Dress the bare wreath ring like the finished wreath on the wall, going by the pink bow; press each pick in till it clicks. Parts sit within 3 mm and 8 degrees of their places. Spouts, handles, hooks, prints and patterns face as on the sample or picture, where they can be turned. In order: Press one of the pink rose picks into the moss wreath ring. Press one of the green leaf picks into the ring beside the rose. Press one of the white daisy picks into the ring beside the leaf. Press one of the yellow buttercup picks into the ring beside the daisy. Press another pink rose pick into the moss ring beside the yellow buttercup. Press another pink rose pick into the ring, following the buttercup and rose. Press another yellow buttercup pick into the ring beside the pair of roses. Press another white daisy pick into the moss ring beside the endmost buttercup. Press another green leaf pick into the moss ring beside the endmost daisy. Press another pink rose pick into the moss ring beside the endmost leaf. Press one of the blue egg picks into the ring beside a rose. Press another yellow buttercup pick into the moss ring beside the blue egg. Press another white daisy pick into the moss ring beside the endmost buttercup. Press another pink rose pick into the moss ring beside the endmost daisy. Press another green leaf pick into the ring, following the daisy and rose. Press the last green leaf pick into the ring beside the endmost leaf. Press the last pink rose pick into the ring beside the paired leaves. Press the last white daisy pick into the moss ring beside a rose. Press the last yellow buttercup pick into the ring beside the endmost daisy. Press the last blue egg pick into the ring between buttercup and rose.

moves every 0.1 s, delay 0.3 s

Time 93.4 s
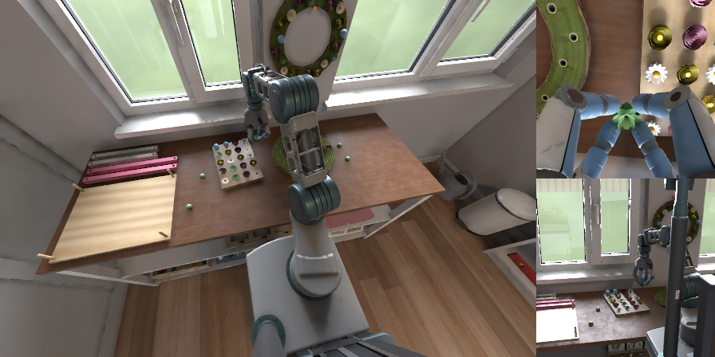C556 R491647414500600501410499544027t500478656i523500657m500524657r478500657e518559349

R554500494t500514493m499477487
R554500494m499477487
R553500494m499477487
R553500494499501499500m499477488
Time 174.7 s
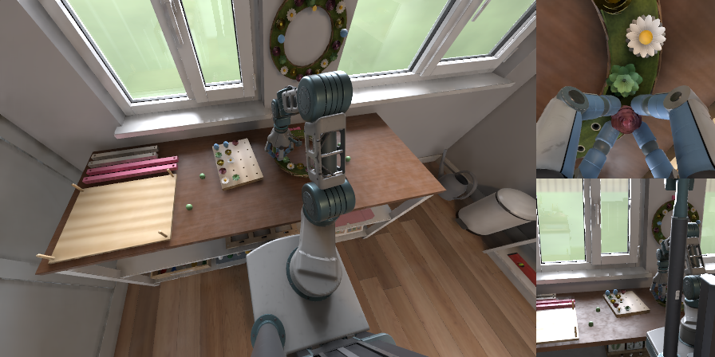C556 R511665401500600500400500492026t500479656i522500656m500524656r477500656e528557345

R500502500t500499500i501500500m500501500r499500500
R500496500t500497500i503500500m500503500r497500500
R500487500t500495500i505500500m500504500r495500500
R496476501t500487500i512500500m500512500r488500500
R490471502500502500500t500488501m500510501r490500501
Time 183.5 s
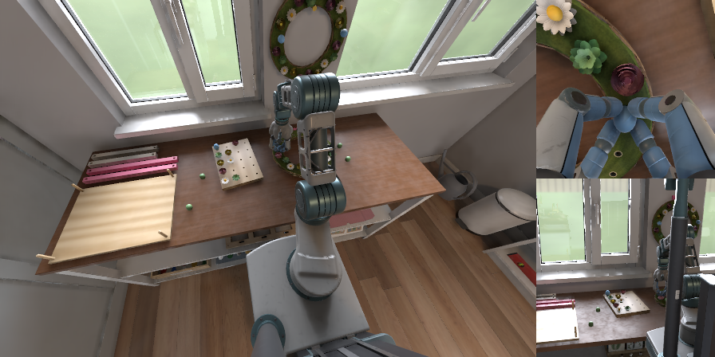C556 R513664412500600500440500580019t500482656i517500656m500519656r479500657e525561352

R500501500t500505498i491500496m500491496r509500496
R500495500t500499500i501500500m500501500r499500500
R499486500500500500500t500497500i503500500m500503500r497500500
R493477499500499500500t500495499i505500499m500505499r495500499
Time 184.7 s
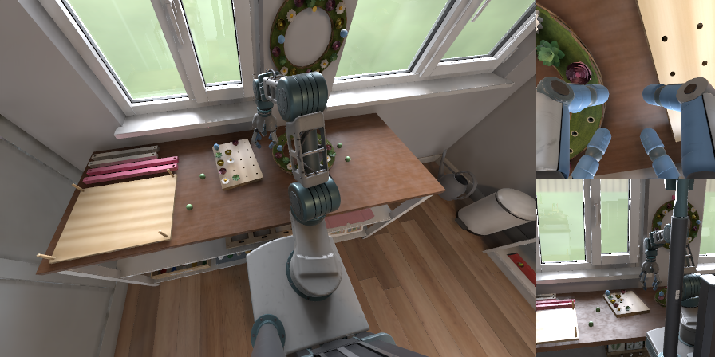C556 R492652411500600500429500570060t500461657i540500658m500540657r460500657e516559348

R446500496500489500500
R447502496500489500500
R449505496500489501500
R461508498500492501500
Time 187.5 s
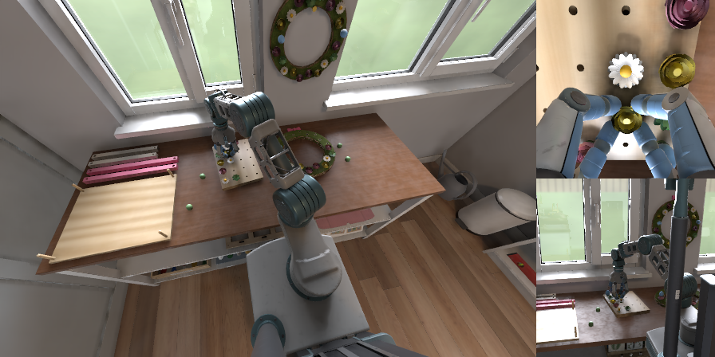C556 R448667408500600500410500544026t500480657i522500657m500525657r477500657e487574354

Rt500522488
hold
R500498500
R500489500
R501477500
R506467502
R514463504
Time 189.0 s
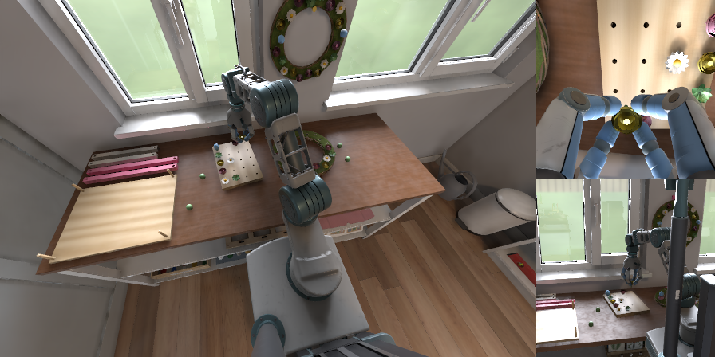C556 R473647414500600500410499544026t500480657i522500657m500525657r477500657e506563352

R553504514
R550507513
R537511510
R522512506
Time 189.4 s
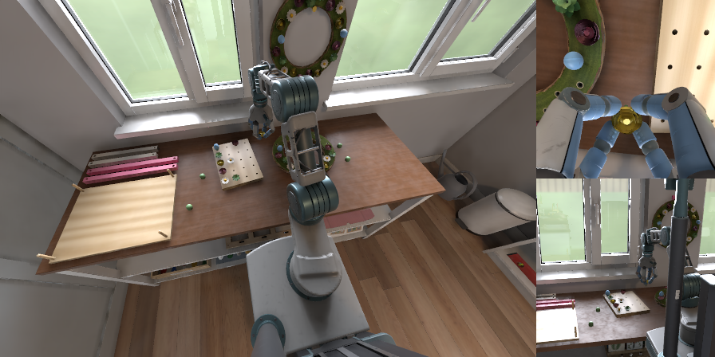C556 R493647420500600500410500543026t500480657i522500657m500525657r477500657e515563354

R509508502
R503503501501500500500
hold
hold
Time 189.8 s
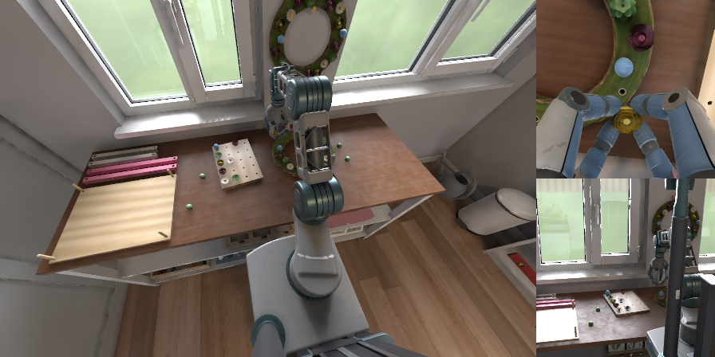C556 R510652424500600499410500543026t500480657i522500657m500525657r477500657e523565357

R500512499t500521489i466501478m500466479r533501479
R501523499
R501524500
R501518500
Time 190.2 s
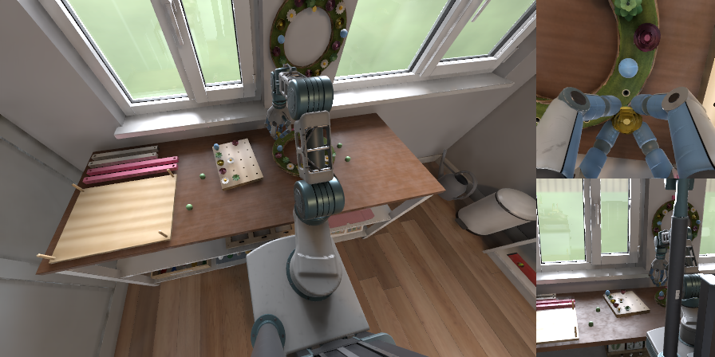C556 R510653424500600500410500543026t500480657i522500657m500525657r477500657e523565357

R500514500
R500514499
R500514500
R500517500
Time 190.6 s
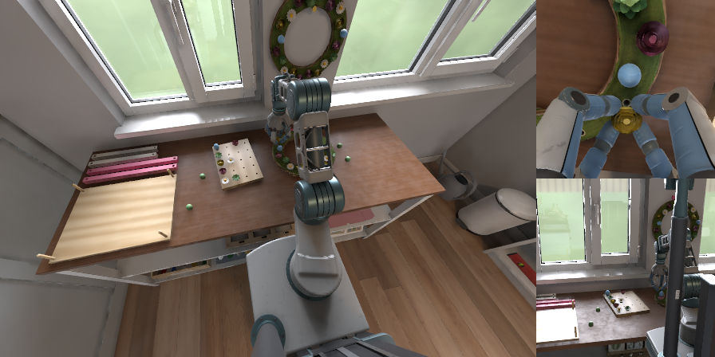C556 R511661424500600500410500543026t500480657i522500657m500525657r477500657e523567359

R500515501
R500514500t500522487
hold
R500514500
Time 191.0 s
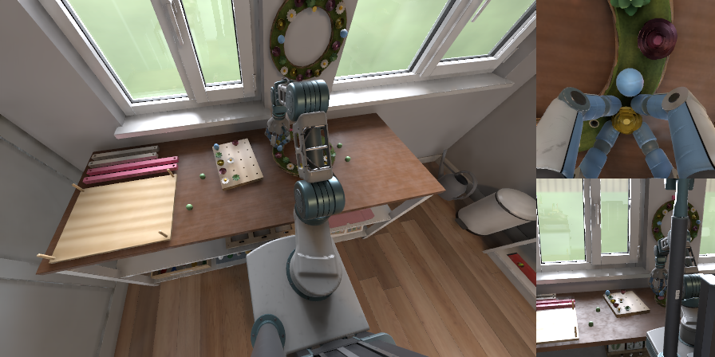C556 R511667424500600501410500543026t500480657i522500657m500525657r477500657e523569361

hold
hold
R500504500
R500496500
R500494500
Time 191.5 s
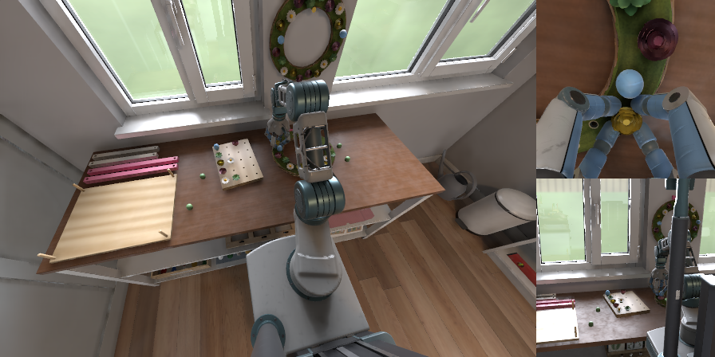C556 R510667424499600501410499543026t500480656i522500657m500524656r477500657e523569362

hold
hold
hold
R500500500t500517491i474500485m500474486r526500486
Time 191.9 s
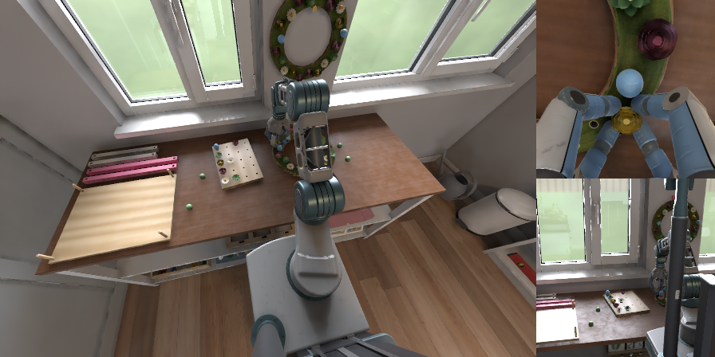C556 R511666423500600500410500543026t500480656i522500657m500525657r477500657e523568360

R500501500t500506497i491500496m500491496r509500496
R500495500t500499500i501500500m500501500r499500500
R499486500t500497500i503500500m500503500r497500500
R495474498t500495500i505500500m500505500r495500500
R489469494t500482500i517500500m500517500r484500500
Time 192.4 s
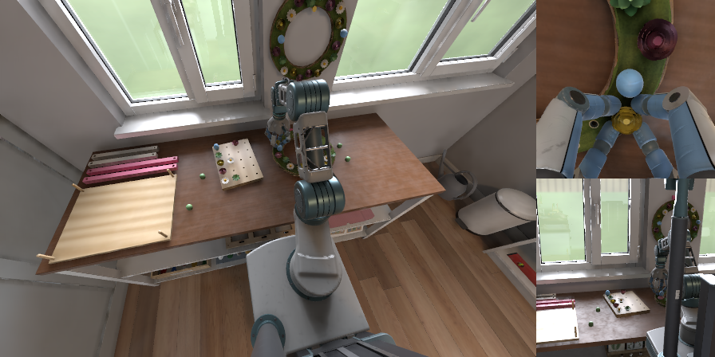C556 R511666423500600500410500543028t500479657i523500657m500526657r476500657e523568360

R475475486t500484500i515500500m500512500r486500500
R460484480t500489500
R451492476m500502500
R451497475
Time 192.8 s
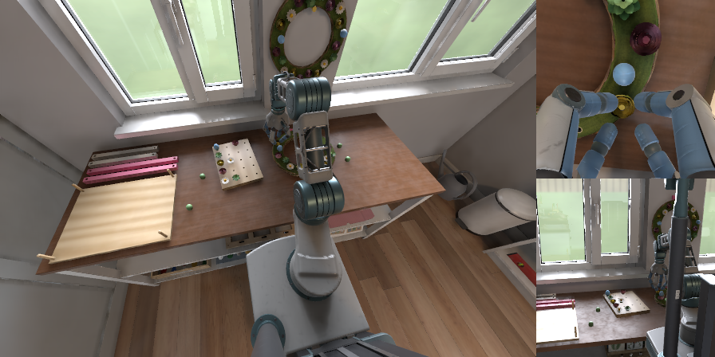C556 R507656422500600501410500543050t500466657i533500658m500536657r466500657e521563355

R451500475
R450501475499501500500e478499490
R450500476
R451500476
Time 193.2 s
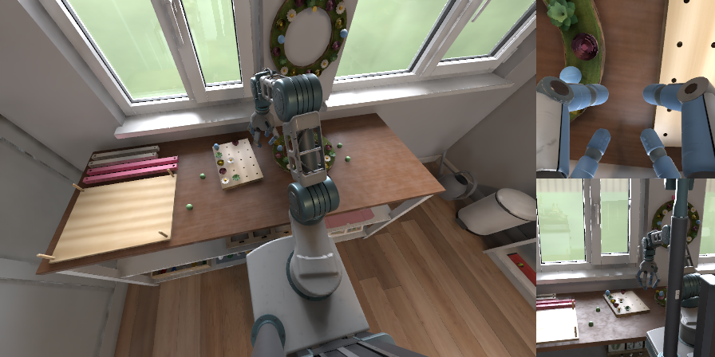C556 R490653413500600501410500543060t500460657i540500657m500540657r460500657e513561350

R450502475
R453504476
R465507483
R479510489
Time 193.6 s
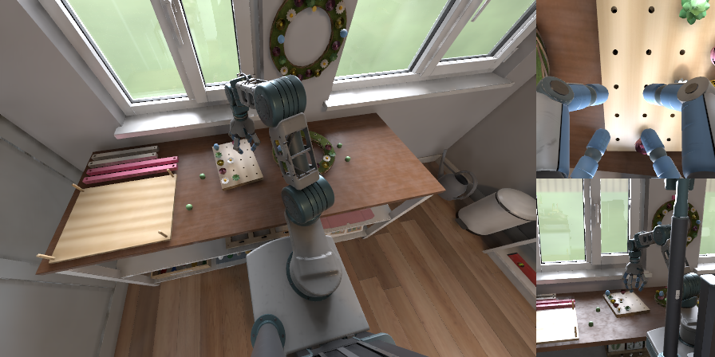C556 R465653402500600500410500544061t500460657i540500657m500540657r459500657e500560345

R491507495
hold
R500500500
hold
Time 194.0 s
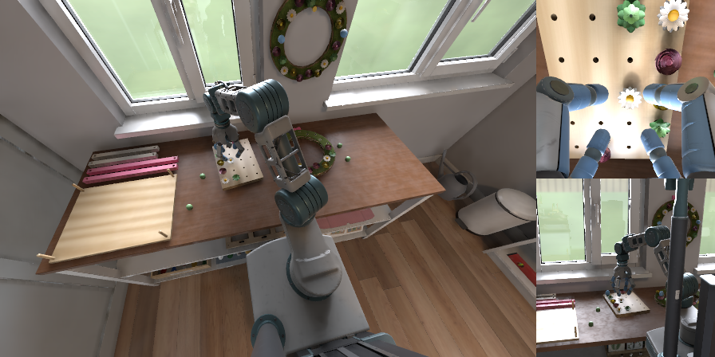C556 R452656395501600500410501544061t500460657i540500657m500540657r459500657e493562344

hold
hold
R501512500t500504500i495500500m500496500r504500500
R500524500
R500527500m500496500r504500500
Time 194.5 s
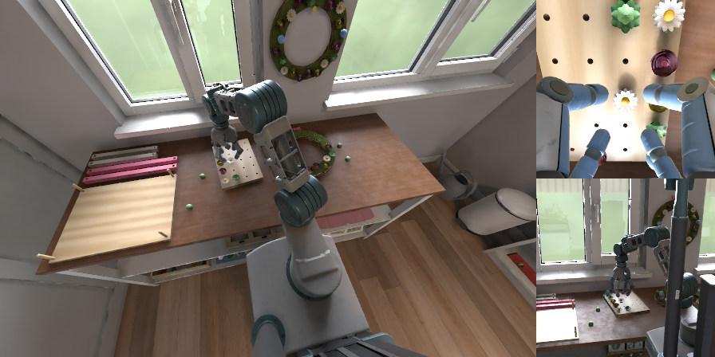C556 R452656395500600500410500544061t500460657i540500657m500540657r459500657e493562344

R500520500t500504500i495500500m500496500r504500500
R500511500i495500500m500496500r504500500
R500505500t500503500m500496500r504500500
Rt500503500i495500500m500496500r504500500
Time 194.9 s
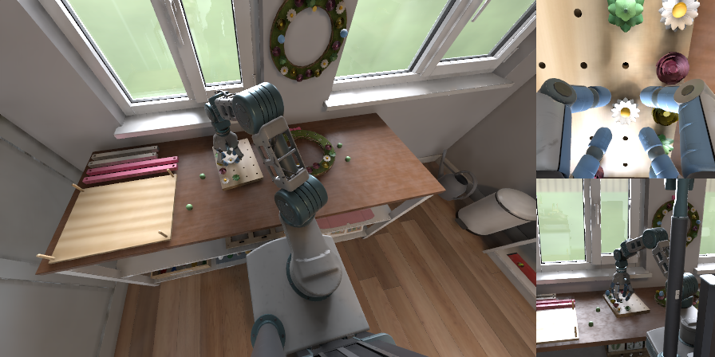C556 R452666395500600500410500544052t500465657i535500657m500536657r464500657e491565346

Rt500503500i495500500m500496500r504500500
Rt500503500m500496500r504500500
Rt500503500i495500500m500496500r504500500
Rt500503500i495500500m500496500r504500500
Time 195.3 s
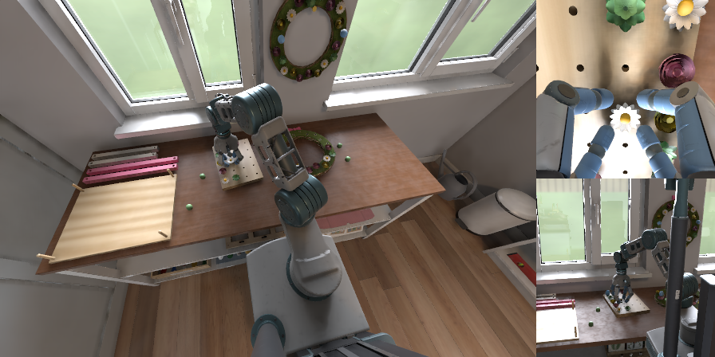C556 R452667395500600500410500544044t500468657i530500657m500531657r468500657e491565347

Rt500503500m500496500r504500500
Rt500503500i495500500m500496500r504500500
Rt500503500i495500500m500496500r504500500
Rt500501501i501500500m500501500r499500500
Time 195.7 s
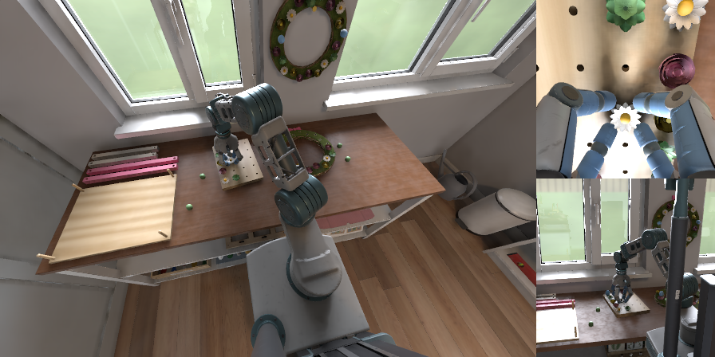C556 R452667395500600500410500544034t500473657i524500657m500526657r473500657e491565347

Rt500504498i490500495m500491496r510500496
Rt500513493i477500487m500478488r523500488
Rt500521488i466500478m500467480r534500479
Rr534500480
Rt500518490r533500480
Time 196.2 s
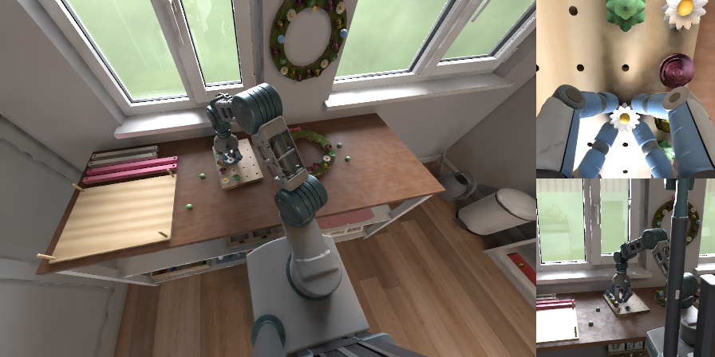C556 R452667395500600500410500544028t500476656i522500657m500523656r475500657e491565347

R500498500
R500489500t500518491
R501477501
R506467503
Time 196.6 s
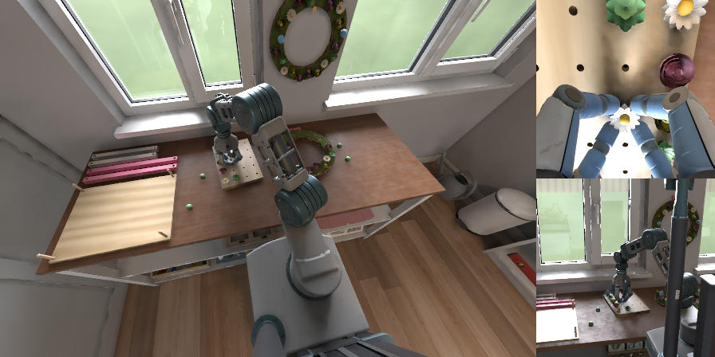C556 R452667395500600500410500544027t500477655i521500656m500523656r476500656e491565347

R513463507500498500500
R526466515500496500500
R537474521500494500500
R544486525500492500500
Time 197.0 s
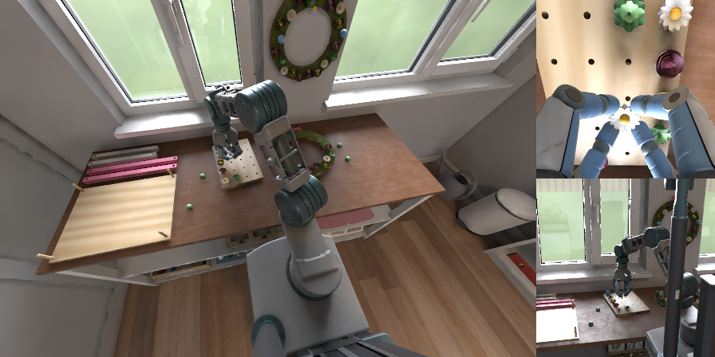C556 R455654397500600500410500543027t500477655i521500656m500523656r476500656e495561344

R547495526500491500500
R549499527500492500500
R549500527500492500500
R548500527500492499500
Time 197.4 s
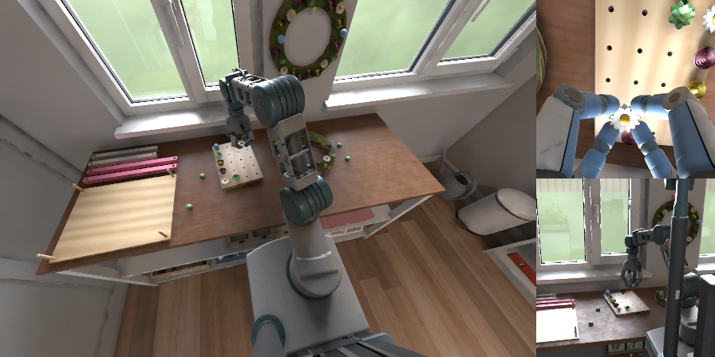C556 R470647405500600500406500534027t500477655i521500656m500523656r476500656e503559345

R547500527500492499500
R547500527500492500500
R548501527500492500500
R548504527500492500500
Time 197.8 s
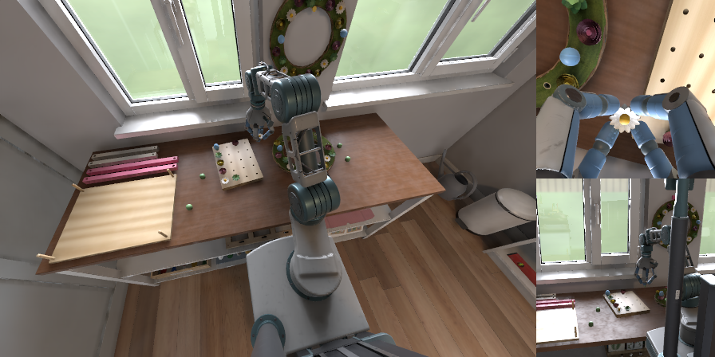C556 R493647418500600500402500521027t500477655i521500656m500523656r476500656e516562352

R545508525501492500500
R534511519501495500500
R520512511500497500500
R507508505
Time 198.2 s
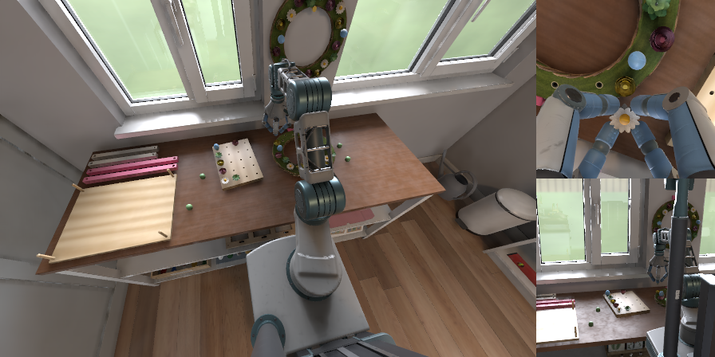C556 R513649429500600500400500509027t500477655i521500656m500523656r476500656e525567360

hold
hold
R500500499501500499500
hold
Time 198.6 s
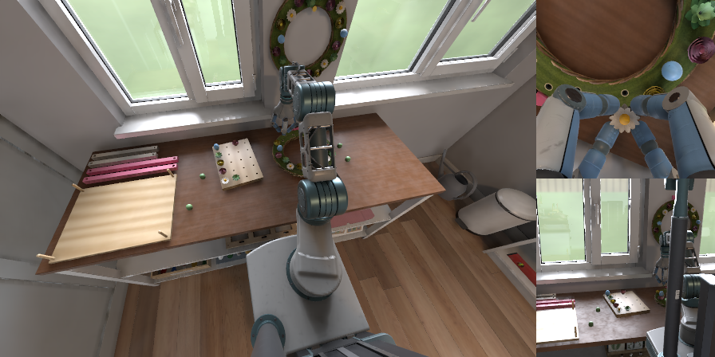C556 R519652432500600499400500506027t500477655i521500656m500523656r476500656e528571362

hold
R500512500
R500523499
R500524499t500517492m500468481
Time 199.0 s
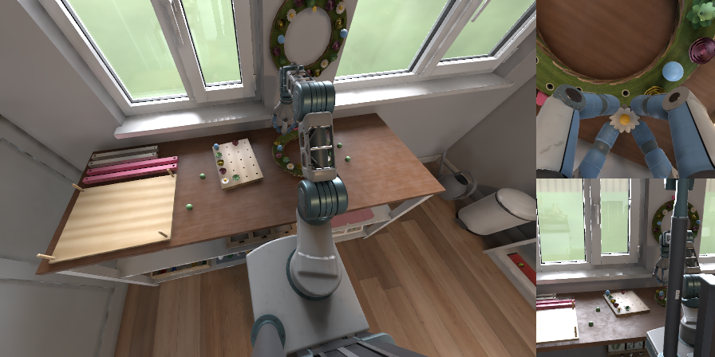C556 R519652432500600500400500506027t500477655i521500656m500523656r476500656e528570362

R500518500
R500515500500500501500
R500514500
R500514500
